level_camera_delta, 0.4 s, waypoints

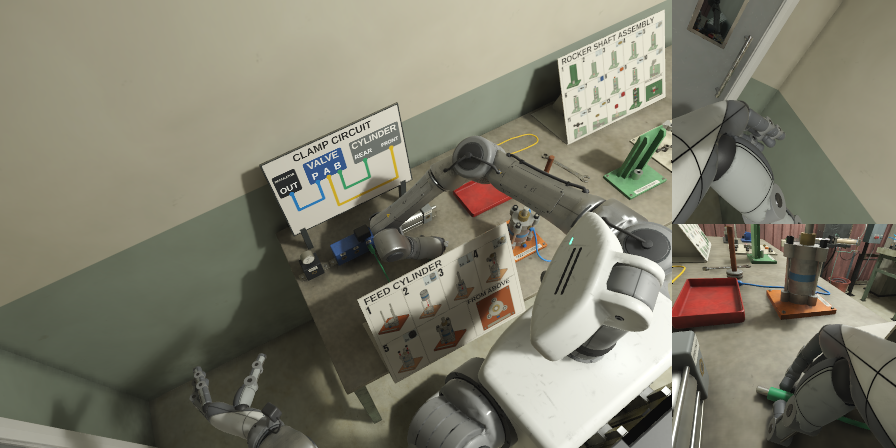R 108 1166 680, 9 87 48, 98 -1 -17, 3, tips 17 36 122, 19 64 124, 7 47 80, -11 44 72. L -340 759 211, -22 32 92, 97 -1 23, 104, tips 9 10 133, 25 -112 135, 6 -113 135, -11 -113 131. Base. Camera 1990, -14 82 56, 99 17 0

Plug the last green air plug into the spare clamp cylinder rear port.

R500500500500501500498t502520492i504481489m500500497r500500497 L500500500500500500500 B500500500
